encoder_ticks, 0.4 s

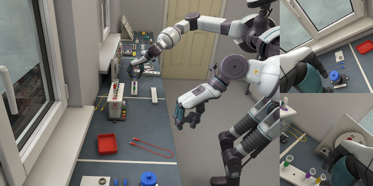R joints 115 48 -111 102 41 -53 74, 814 -221 104, 10 -7 -99, 99 4 10, 30, tips 21 32 153, 33 83 154, 9 83 155. L joints 106 105 -78 120 70 -65 42, 525 626 308, 0 1 -100, -93 -38 0, 15, tips 22 -34 153, 23 -83 155, 9 -54 93. Torso joints 474. Base. Camera 644 1279 777, 8 -88 -48, -99 -11 4
3351,2595,780,3205,2511,1448,2891,30,21,32,153,33,83,154,9,83,155,3260,3241,1165,3413,2845,1309,2528,15,22,-34,153,23,-83,155,9,-54,93,474,0,0,2048

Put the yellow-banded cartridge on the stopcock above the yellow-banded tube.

3341,2589,766,3195,2487,1463,2913,30,21,32,153,33,82,154,9,83,155,3263,3242,1169,3413,2848,1306,2526,14,21,-33,153,23,-83,155,9,-54,93,471,0,0,2048
